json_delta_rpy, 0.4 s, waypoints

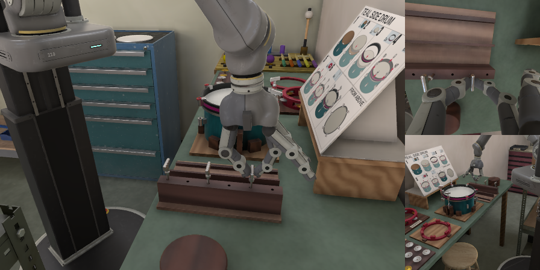R 680 114 110, 9 5 -99, 85 51 11, 2, tips 0 -14 175, 30 110 169, 0 11 177, -30 112 167. Base. Camera 954 -342 468, -59 65 -47, 75 66 -2

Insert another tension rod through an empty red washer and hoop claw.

{"arm": {"position": {"x": 0.2, "y": 0.1, "z": 12.2}, "grip": 0.00, "thumb": {"thumb_x": 0.0, "thumb_y": 13.0, "thumb_z": -5.4}, "index": {"index_x": 0.0, "index_y": -0.8, "index_z": 0.5}, "middle": {"middle_x": 0.0, "middle_y": -19.4, "middle_z": -9.1}, "ring": {"ring_x": 0.0, "ring_y": -13.1, "ring_z": 8.0}}, "base": {"forward": -0.1, "left": 0.0, "turn_left": 0.0}}
